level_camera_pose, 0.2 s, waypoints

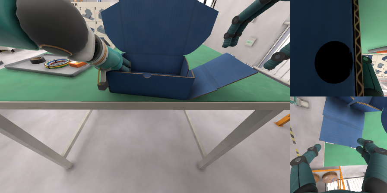R 250 64 250, 3 98 18, -22 -17 96, 92, tips 0 -55 145, 12 54 147, -12 54 146. L -94 158 347, 11 62 77, -99 0 15, 6, tips 0 13 145, 12 -10 145, -12 -10 145. Base. Head 0 40. Camera 195, 0 64 77, 100 0 0
R562516313503598518478483596092t500500500i500500500m500500500 L477540337511562577401500515006t500500500i500500500m500500500 B500500500 E500500

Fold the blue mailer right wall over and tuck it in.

R568518311505598521493479598092t500499500i500500499 L477541337512561578401500514000t500492497i500502499m500506498 E501500
